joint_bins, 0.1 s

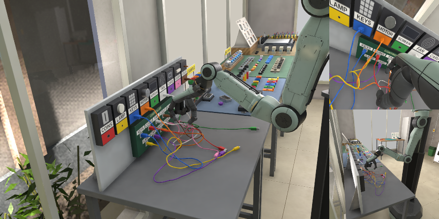R joints 58 6 112 9 -82 1, 405 -411 1000, 12 8 -99, 57 -82 0, 39, tips 20 17 139, 20 96 140, 8 53 90, -13 48 80. Torso joints 778. Base. Camera 825 767 1550, -26 -89 -36, -95 31 -8

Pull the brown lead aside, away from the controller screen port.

128 128 129 128 127 128 86 128 128 128 128 128 128 128 128 128 128 128 128 128 128 128 128
